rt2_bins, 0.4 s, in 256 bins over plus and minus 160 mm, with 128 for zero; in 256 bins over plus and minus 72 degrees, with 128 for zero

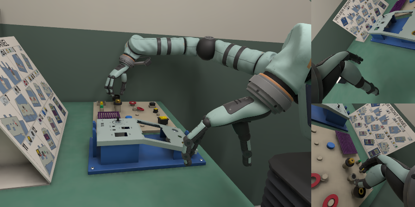R 680 -429 61, 0 0 -100, 81 59 0, 30, tips 13 19 105, 20 61 105, 5 61 105. L 504 132 104, 0 0 -100, -99 15 0, 81, tips 13 10 103, 17 -88 105, 3 -88 105. Base. Camera 661 447 294, -15 -94 -29, -99 13 7

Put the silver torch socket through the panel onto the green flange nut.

0 128 127 128 129 128 129 160 128 128 128 128 128 128 128 128 128 128 128 128 128 128 128 0 128 128 128 128 128 128 128 128 128 128 128 128
